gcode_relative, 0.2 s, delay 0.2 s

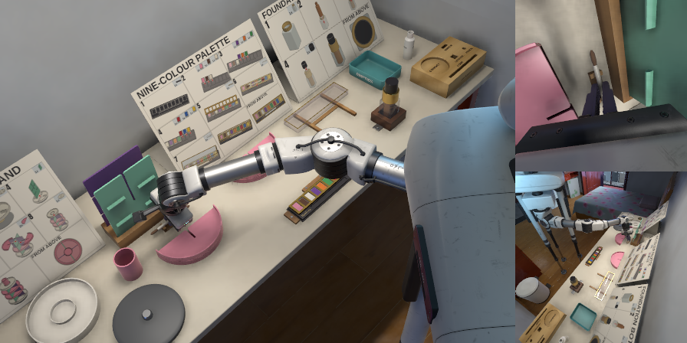R 427 735 806, 29 29 -91, 64 65 41, 7. Base. Camera -368 348 1909, 65 11 -75, 4 -99 -11

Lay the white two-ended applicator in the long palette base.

G91 G1 X4.4 Y-23.3 Z21.9 A-0.4 B0.3 C0.0 S0.0
